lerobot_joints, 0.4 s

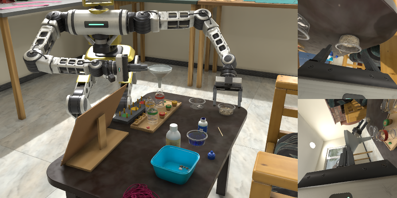R joints 65 7 -90 93 3 6 152, 349 254 192, -3 100 1, 0 1 -100, 0. L joints 63 100 -99 81 157 -26 -76, 382 610 42, 70 -10 -70, 14 99 0, 92. Torso joints 31. Base. Camera 1608 360 586, -92 -7 -39, -7 100 -1
{"right_j1.pos": 64.9, "right_j2.pos": 7.2, "right_j3.pos": -90.4, "right_j4.pos": 93.0, "right_j5.pos": 3.2, "right_j6.pos": 6.2, "right_j7.pos": 151.8, "right_grip.pos": 0, "left_j1.pos": 63.3, "left_j2.pos": 99.7, "left_j3.pos": -98.9, "left_j4.pos": 80.8, "left_j5.pos": 157.4, "left_j6.pos": -26.2, "left_j7.pos": -76.0, "left_grip.pos": 83, "t1.pos": 31.3, "forward.pos": 0.0, "left.pos": 0.0, "turn_left.pos": 0.0}

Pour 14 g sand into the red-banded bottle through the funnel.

{"right_j1.pos": 64.7, "right_j2.pos": 7.2, "right_j3.pos": -90.3, "right_j4.pos": 92.9, "right_j5.pos": 3.1, "right_j6.pos": 6.3, "right_j7.pos": 151.7, "right_grip.pos": 0, "left_j1.pos": 68.1, "left_j2.pos": 98.2, "left_j3.pos": -105.6, "left_j4.pos": 79.3, "left_j5.pos": 161.0, "left_j6.pos": -25.3, "left_j7.pos": -80.1, "left_grip.pos": 83, "t1.pos": 32.5, "forward.pos": 0.0, "left.pos": 0.0, "turn_left.pos": 0.0}
